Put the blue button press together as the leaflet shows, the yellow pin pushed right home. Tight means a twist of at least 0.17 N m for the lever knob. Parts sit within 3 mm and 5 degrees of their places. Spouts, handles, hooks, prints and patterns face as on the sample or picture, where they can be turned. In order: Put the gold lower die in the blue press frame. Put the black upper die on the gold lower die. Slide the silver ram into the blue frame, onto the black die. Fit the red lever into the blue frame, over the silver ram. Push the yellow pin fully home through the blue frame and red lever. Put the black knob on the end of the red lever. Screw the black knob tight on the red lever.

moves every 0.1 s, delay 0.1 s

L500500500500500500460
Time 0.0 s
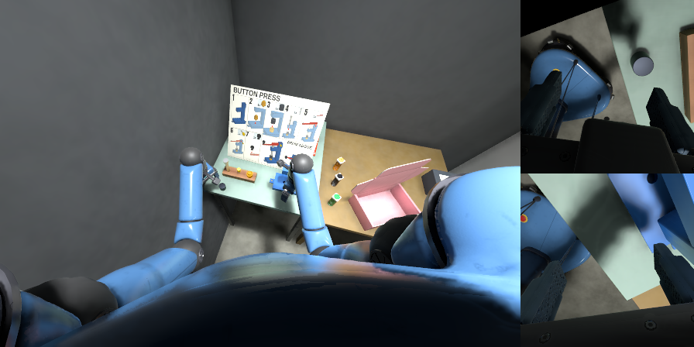C559 R529685338498600502561500579094e545652263 L434685346500600503568498573094e439647267

R505498499502502500500 L502500501501502500460
R512495498504506499500 L506500503503504499460
R524490498508512499500 L512501506505508498500
R536484498513519500500 L519503511508513498460
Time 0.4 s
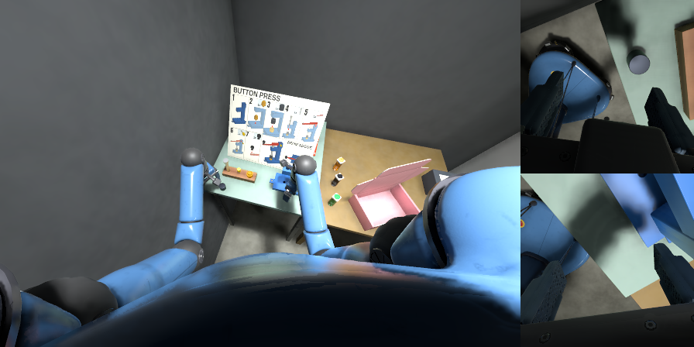C559 R533683338499600506566496575094e546652261 L436685347501600506571495570083e439647266

R543480503514521501500 L526504516513519498472
R544479513512518501500 L533504519516523498500
R543479522510516502500 L537505522519526499500
R541480529508514503500 L539506524521527500500
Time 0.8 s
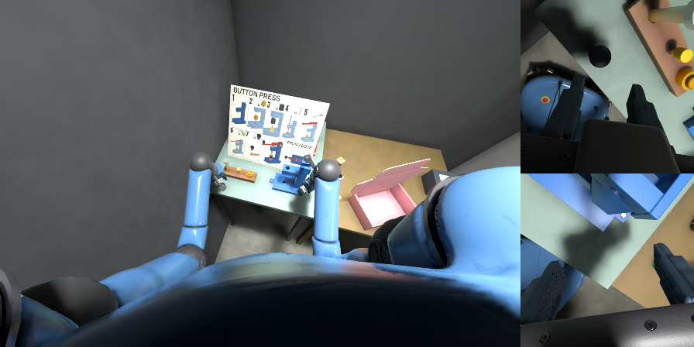C559 R551675342501597525585486551094e546652254 L448687355508596525589482543048e441649263

R541480533507513503500 L539506524521527502500
R541480533507513503500 L539505524522526504500
R541479531508513503500 L539504523523524506500
R541479530508513503500 L538504521524523507500
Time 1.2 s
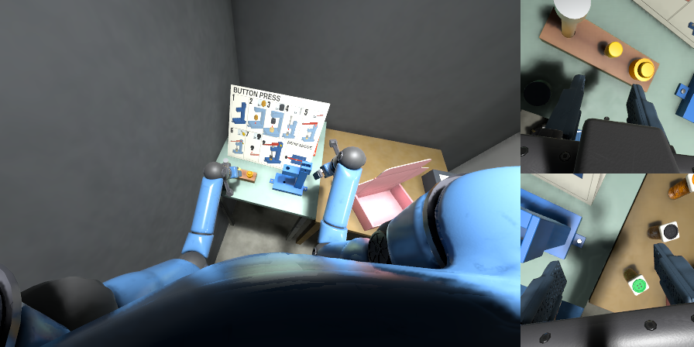C559 R567667354502594534593486534094e549651266 L463690364518587546598479503048e443650258

R538480528507512504500 L533503519522520507500
R534482526507510504500 L527502515518515507500
R526486521506508503500 L520501511513510505500
R517491514503505502500 L512501507509507503500
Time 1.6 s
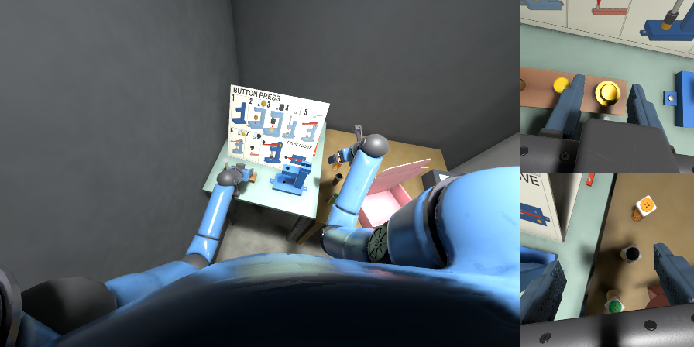C559 R585658368503589545599490513094e555649279 L479691373526570566594496467048e444650257

R508495507502502501500 L505500504505504502500
R502498501501501500500 L502500501
R500499499
hold
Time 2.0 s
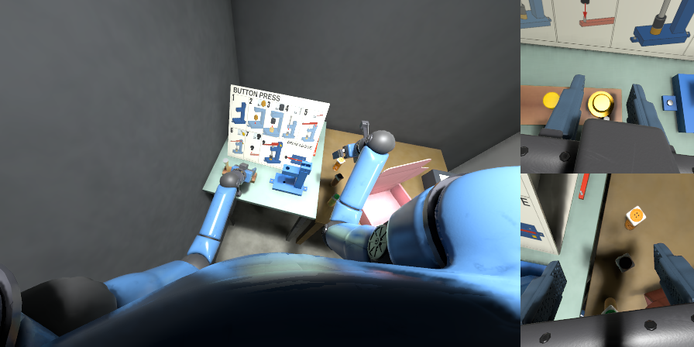C559 R589656370503588547599491510094e558648282 L481691374528567569593500463048e445650257

hold
L500504500
L500510500
L499518500
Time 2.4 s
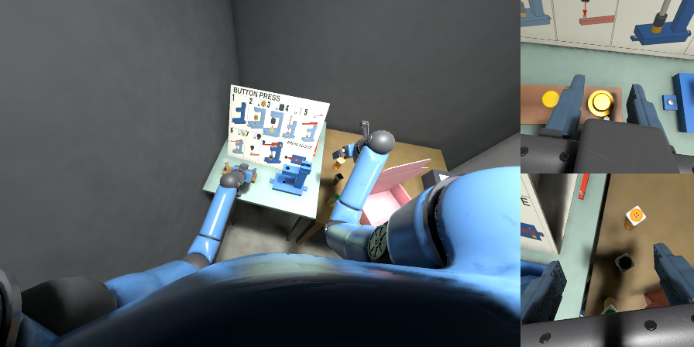C559 R589656371503588547599491510094e558648282 L481693374528567569593500463048e445650257

L499524500
L499523500
L500516500
L500509500
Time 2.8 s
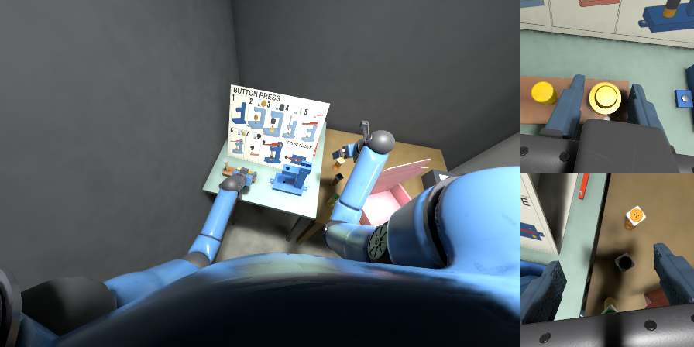C559 R589656371503588547599491510094e558648282 L481702375528567569593500463048e445650258

hold
hold
L500500499500500500460
L500500499500500500460
L500500500500500500460
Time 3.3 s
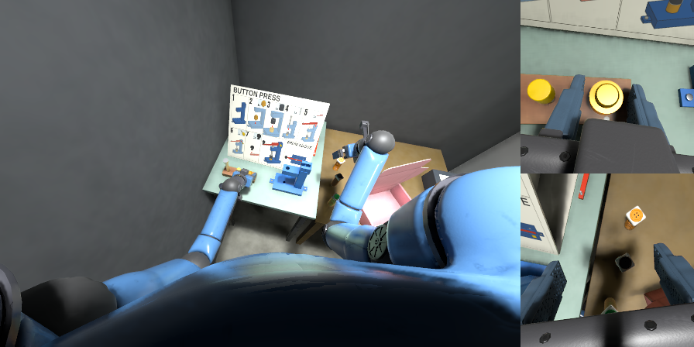C559 R589656370503588547599491510094e558648282 L481704375528567569593500463048e445650258

L500500500500500500460
hold
L500497500
L500492500
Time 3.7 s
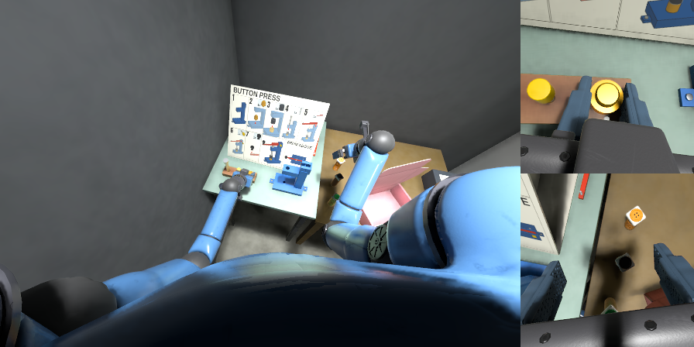C559 R589656371503588547599491510094e558648282 L481704375528567569593500463034e445650258

L502484499
L505476498
L517480494500501499500
L532491488500502499500
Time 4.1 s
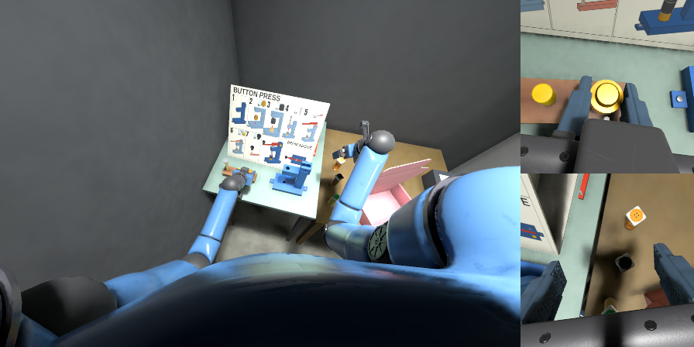C559 R589656370503588547599491510094e558648282 L482699374527567569593500463034e445650257

L542500485500503500500
L546503484500504500500
L548505483500504500500
L548505482500504500500
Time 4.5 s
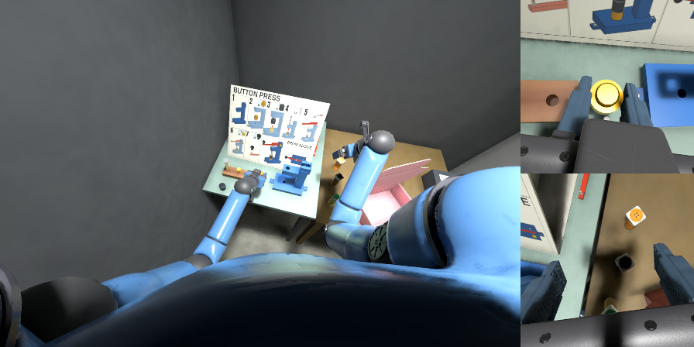C559 R589656371504588547599491510094e558648282 L499696368531567568591500459034e448650256

L546504483500504500500
L544504485500504500500
L536505493500503499500
L525506503500502499500
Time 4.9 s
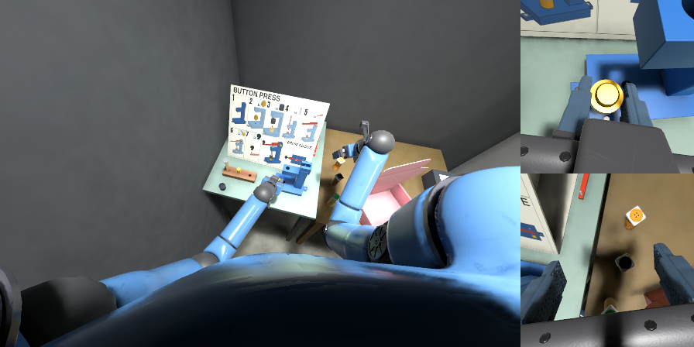C559 R589656371504588547599491510094e558648282 L520699361534567566589500454034e454649258

L515505510
L508503512
L504502508
hold
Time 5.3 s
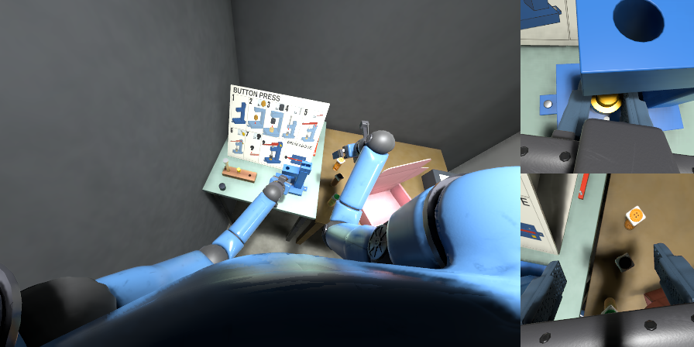C559 R589656370503588547599491510094e558648282 L528701364536567565588500452034e459646263

hold
hold
hold
L498502500
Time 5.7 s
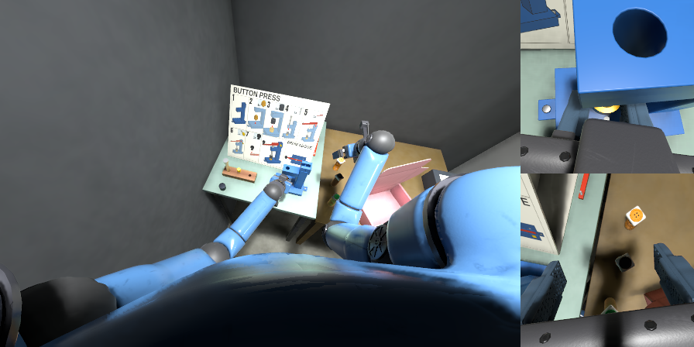C559 R589656371503588547599491510094e558648282 L528701365536567565588500452034e460646264

L497504500
L498506500
L500506499
L500506499
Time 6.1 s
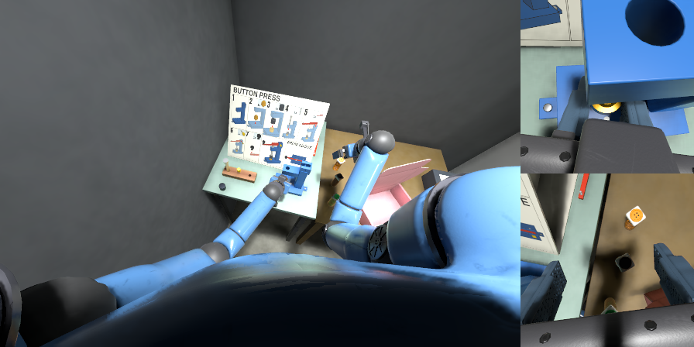C559 R589656370503588547599491510094e558648282 L527703365536567565588500452034e460646264

L500506499
L500503500
hold
hold
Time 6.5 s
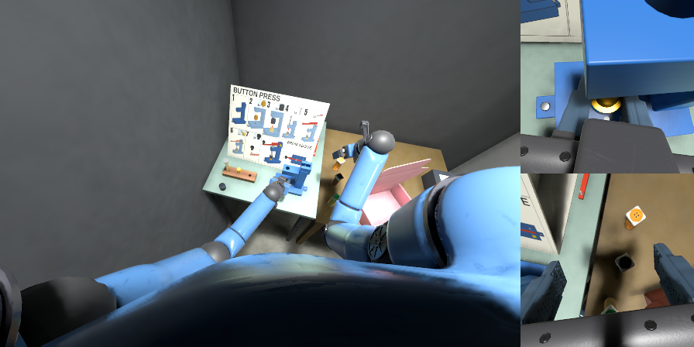C559 R589656371503588547599491510094e558648282 L528705365536567566588500452034e460646265

L500501500500500501512
hold
hold
hold
hold
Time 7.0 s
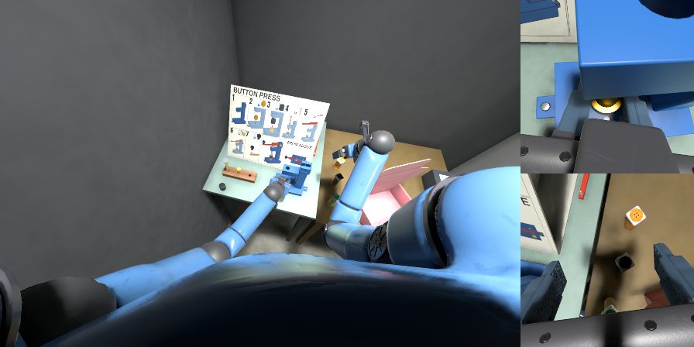C559 R589656371503588547599491510094e558648282 L528705365535567566588500452034e460646265

hold
hold
hold
R502497505502500502500 L497497495
R505495511504500504500 L494495489
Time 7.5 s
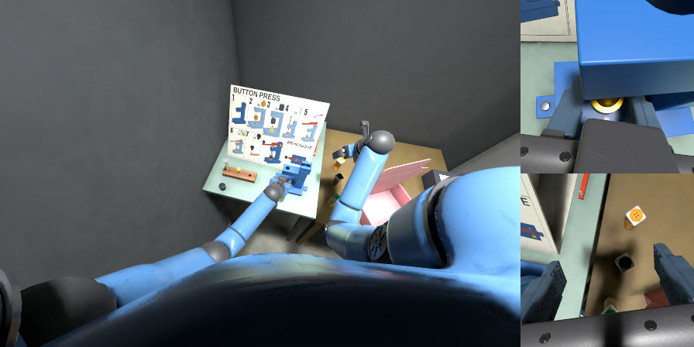C559 R589656370503588547599491510094e558648282 L528706365535567565588500452046e460645265

R508492520507500508500 L489494483
R512488529509499511500 L484492480500500500507
R517484539512499515500 L472494485500499500500
R519481544515499517500 L460497494
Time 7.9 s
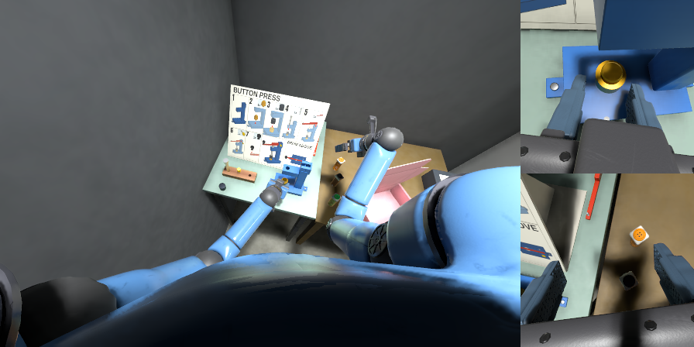C559 R592653379493583555600501510094e563645287 L523703359535567565588501452046e455649258

R520480546516499518500 L453499500500498500500
R520480546515499518500 L451499502500497500500
R518481540514499516500 L450500502
R515484533512499514500 L450500502500498500500
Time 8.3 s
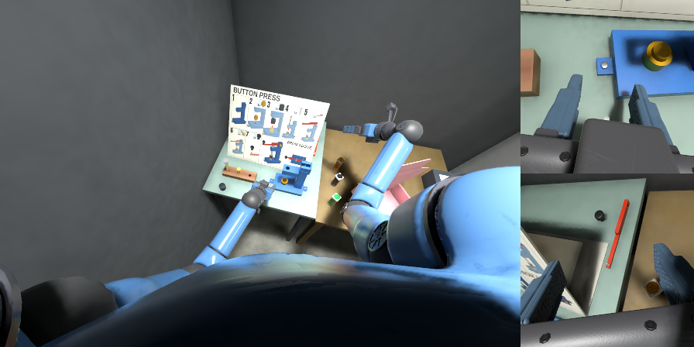C559 R601644399472565571596526515094e575637298 L503702357533567566589500455053e446651249

R511489522508499510500 L450499502500497500500
R506493513505500505500 L449499502500497500500
R502496506503500502500 L449499502500497500500
L450499502
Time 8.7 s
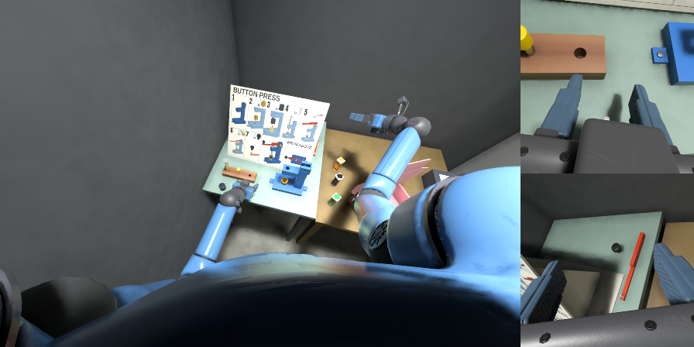C559 R606639410462550578590538520094e581631303 L481702358531567567591500458053e441652242

L450500502500498500500
L451500503500497500500
L455500502
L461500501500498501500
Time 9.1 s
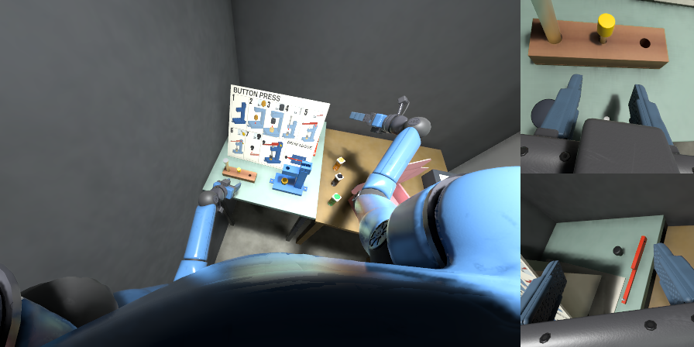C559 R606639411461549578590539520094e582631303 L459701359530567568592499461053e440652239

R500500500 L472499501
L483499501
L492500501500499500500
hold
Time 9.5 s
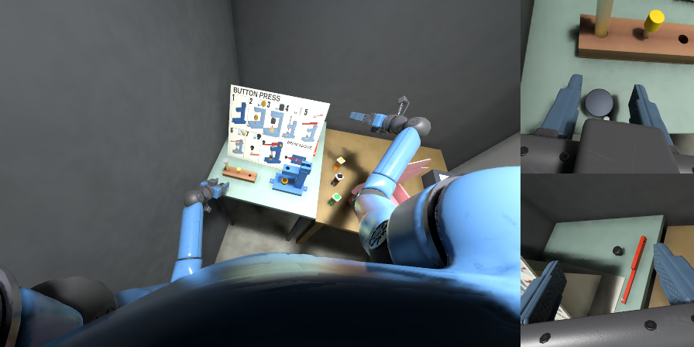C559 R606639411461549578590538520094e582631303 L446701359528567569593500462053e440652240

hold
hold
L500504500
L500510499
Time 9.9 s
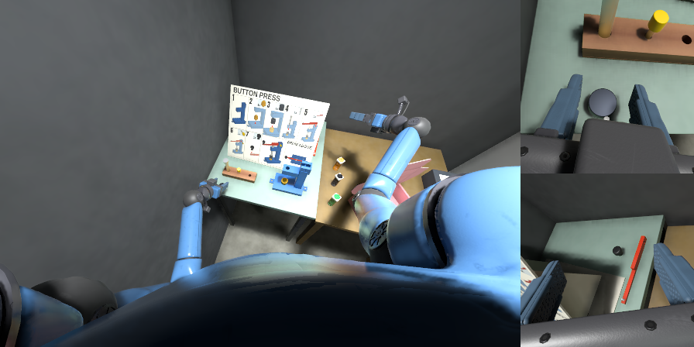C559 R606639411461549578590538520094e582631303 L445702359528567569593500463053e440652240

L500516499
L499519500
L499516500
R500500500 L500511500
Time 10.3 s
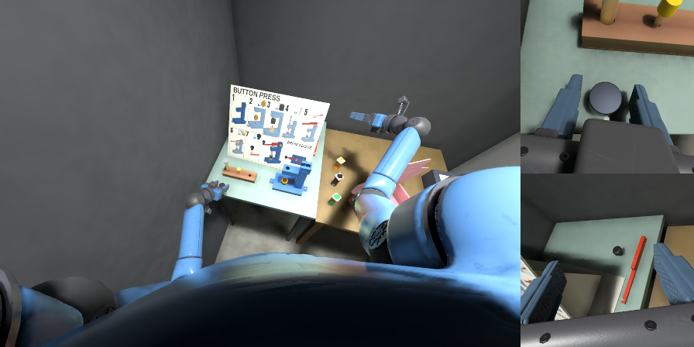C559 R606639411461549578590538520094e582631303 L445709359528567569593500463053e440652241

L500505499
L500501499
hold
hold
L500500500500500500460
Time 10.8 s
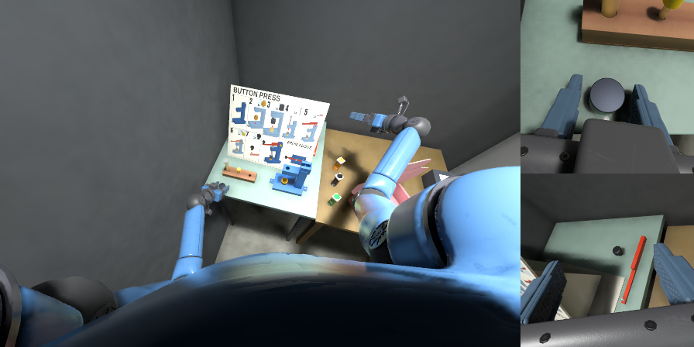C559 R606639411461549578590538520094e582631303 L445711359528567569593500463053e440652242

L500500500500500500460
L500500500500500500460
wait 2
L500499500501500500460
L500499500500500500490
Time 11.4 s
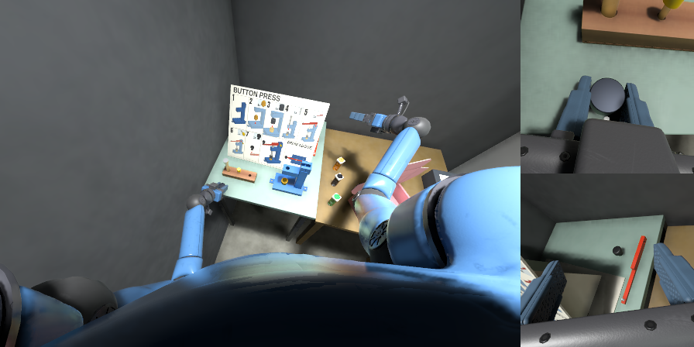C559 R606639411461549578590538520094e582631303 L445711359528567569593500463034e440652242

L500499500500500500490
L501494500500500500490
L501486499
L511481499
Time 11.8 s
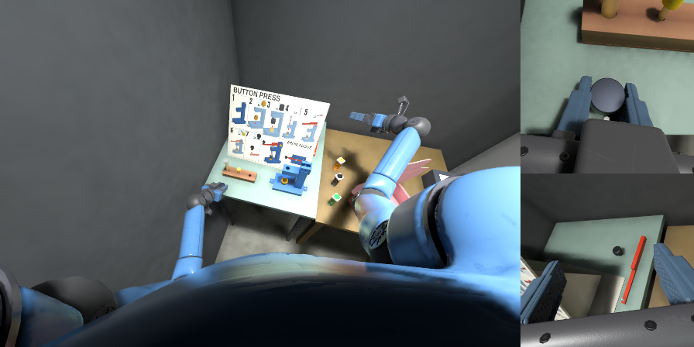C559 R606639411461549578590538520094e582631303 L445710359528567569593500463034e440652241

L528484500500501500500
L542488500500502500500
L548491500501503500500
L551493500
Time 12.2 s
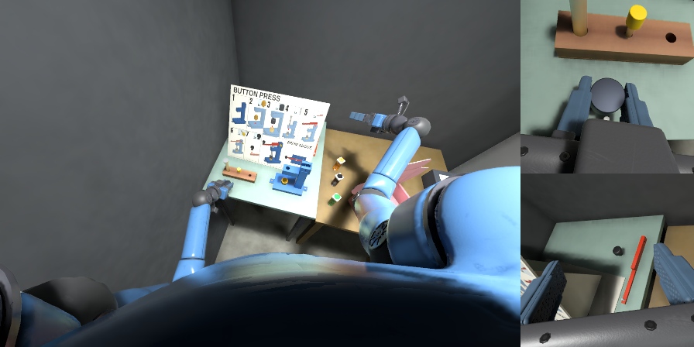C559 R606639411461549578590538520094e582631303 L456704359528567568592500462034e440652240

L551494500500502500500
L551493499500503500500
L551493499500503499500
L551494499500503499500
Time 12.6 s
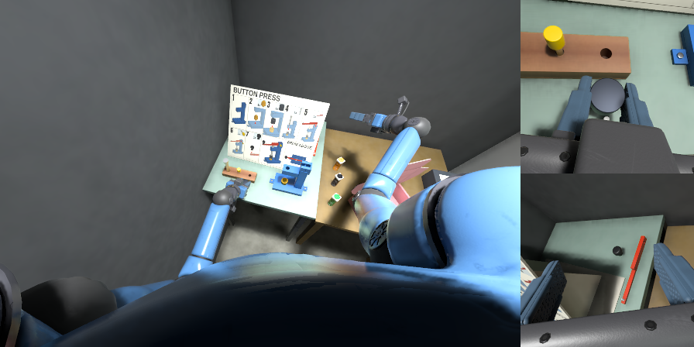C559 R606639411461549578590538520094e582631303 L479701359530567568591501459034e441652242

L551493500
L551493500499502500500
L550493499499503500500
L550494500500503500500
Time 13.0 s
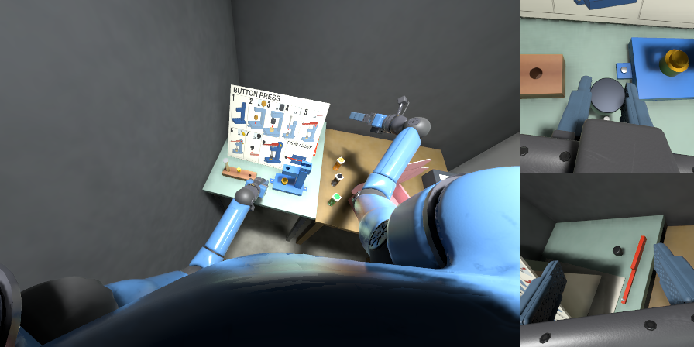C559 R606639411461549578590538520094e582631303 L502698359532567567590500456034e446651250

L549494500
L541496504500502499500
L528500509
L517503512
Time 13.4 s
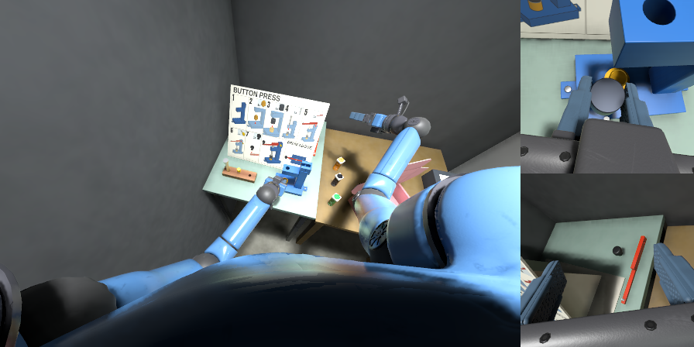C559 R606639411461549578590538520094e581631303 L522696360535567566588500453034e455649258

L509503513
L504502509
hold
hold
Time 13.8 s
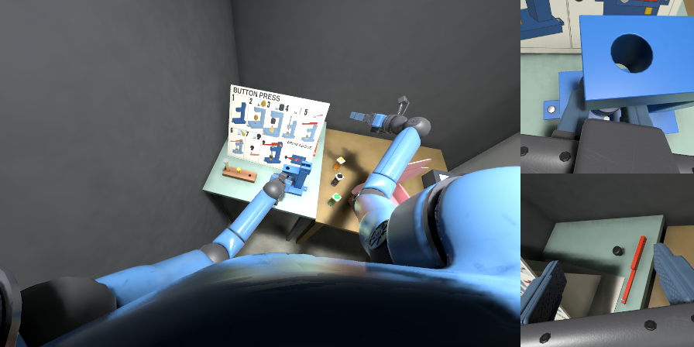C559 R606639411461549578590538520094e582631303 L528697365535567565588500452034e459646264

hold
hold
L500501500
L500503500
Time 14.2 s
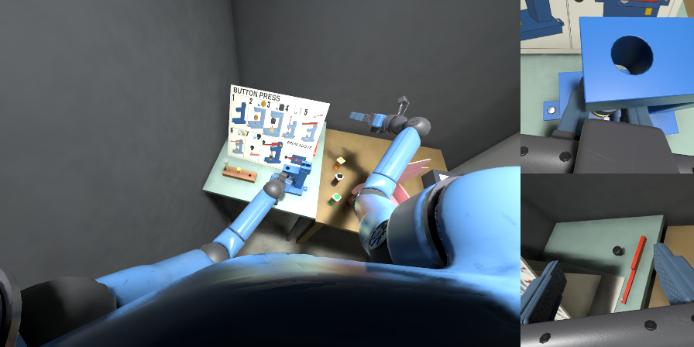C559 R606639411461549578590538520094e582631303 L528697366535567565588500452034e459646264

L500505500
L500505500
L500505500
L500505500
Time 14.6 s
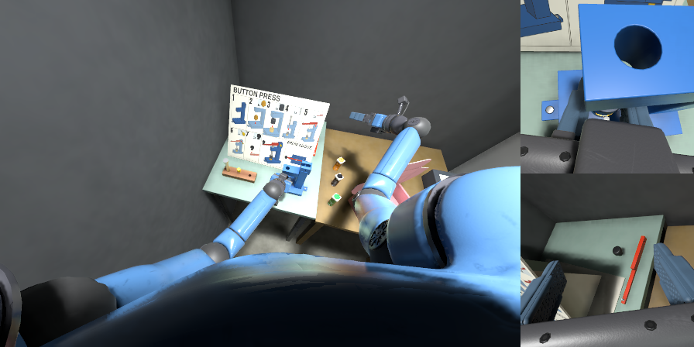C559 R606639411461549578590538520094e582631303 L528700365535567565588500452034e460646264

hold
hold
hold
L499502499500500501512
hold
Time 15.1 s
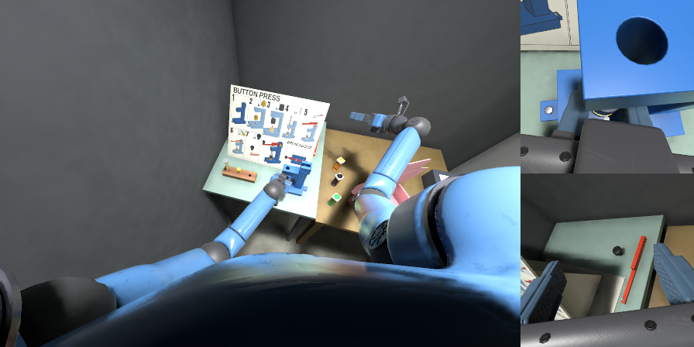C559 R606639411461549578590538520094e582631303 L528701366535567565588500452034e460646265

hold
hold
hold
hold
L498497495
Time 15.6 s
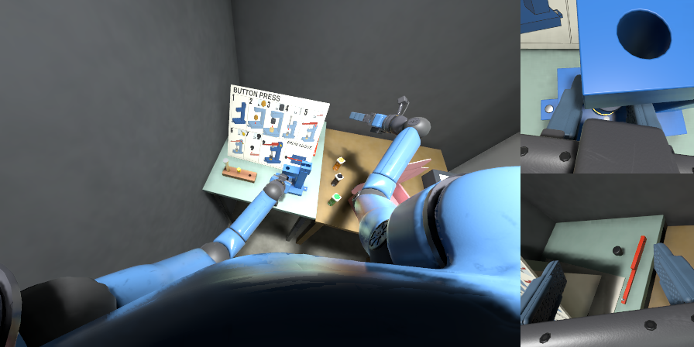C559 R606639411461549578590538520094e582631303 L528701365535567565588501452046e460646264

L494495490
L489492483499500500500
L483489481
L472487491496498501500
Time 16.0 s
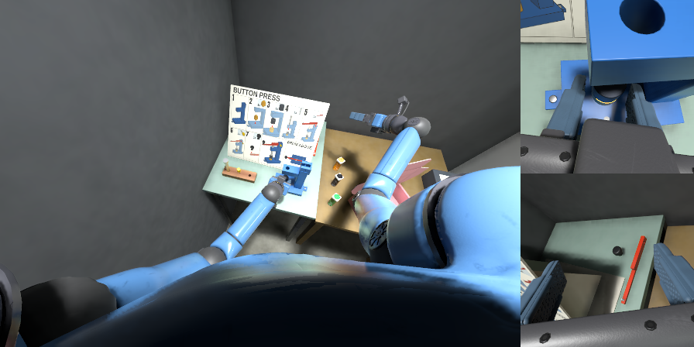C559 R606639411461549578590539520094e581631303 L525699361535568565588500452046e457648260

L462486504493495502500
L457485512491494503500
L455485516490494503500
L454484517491493503500
